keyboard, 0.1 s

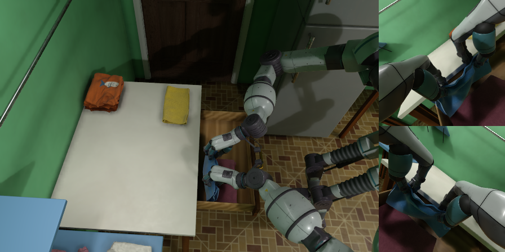R 128 1153 664, -30 95 -5, -94 -30 -15, 3, tips 21 44 153, 29 67 155, 6 67 155. L 119 1151 531, -28 96 10, 91 29 -29, 2, tips 24 -41 154, 34 -62 155, 6 -65 155. Base. Camera 1963, 1 81 59, 100 -1 0

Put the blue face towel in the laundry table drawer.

R> d5 f5 x3 L> d4 f5 x2
